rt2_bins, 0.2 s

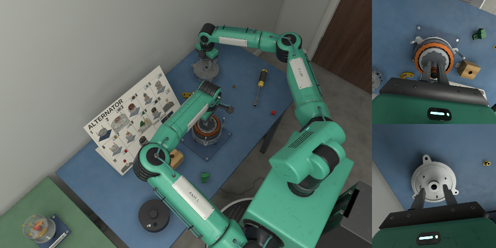R 696 -495 71, -2 0 -100, -99 17 2, 46. L 480 -165 159, -1 0 -100, 0 100 0, 16. Camera 146 429 1306, 30 -40 -87, -82 -58 -2

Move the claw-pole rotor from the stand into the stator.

0 128 128 128 128 128 128 148 128 128 123 128 128 128 255
